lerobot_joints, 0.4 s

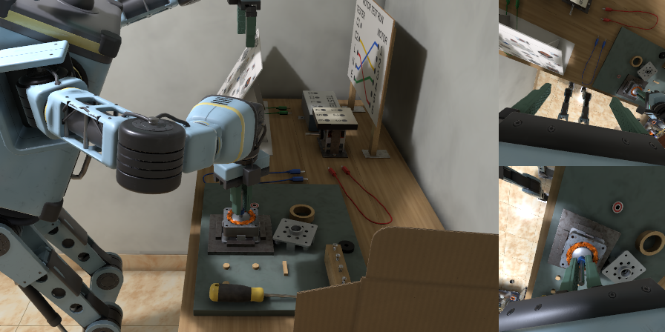R joints 121 63 -107 122 87 -79 -57, 416 -291 97, 1 1 -100, 90 43 1, 14. L joints 129 13 -71 80 -77 115 -108, 482 46 375, 0 0 -100, 0 -100 0, 110. Torso joints 434. Base. Camera 232 -1248 734, 18 86 -48, 98 -19 3
{"right_j1.pos": 120.9, "right_j2.pos": 62.8, "right_j3.pos": -107.0, "right_j4.pos": 121.7, "right_j5.pos": 87.3, "right_j6.pos": -78.8, "right_j7.pos": -57.0, "right_grip.pos": 13, "left_j1.pos": 129.5, "left_j2.pos": 13.3, "left_j3.pos": -70.7, "left_j4.pos": 80.3, "left_j5.pos": -77.4, "left_j6.pos": 114.6, "left_j7.pos": -107.6, "left_grip.pos": 100, "t1.pos": 434.2, "forward.pos": 0.0, "left.pos": 0.0, "turn_left.pos": 0.0}

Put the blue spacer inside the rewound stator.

{"right_j1.pos": 120.9, "right_j2.pos": 62.6, "right_j3.pos": -108.1, "right_j4.pos": 121.6, "right_j5.pos": 86.6, "right_j6.pos": -77.8, "right_j7.pos": -56.8, "right_grip.pos": 0, "left_j1.pos": 129.6, "left_j2.pos": 13.2, "left_j3.pos": -70.6, "left_j4.pos": 80.2, "left_j5.pos": -77.4, "left_j6.pos": 114.7, "left_j7.pos": -107.6, "left_grip.pos": 100, "t1.pos": 433.6, "forward.pos": 0.0, "left.pos": 0.0, "turn_left.pos": 0.0}
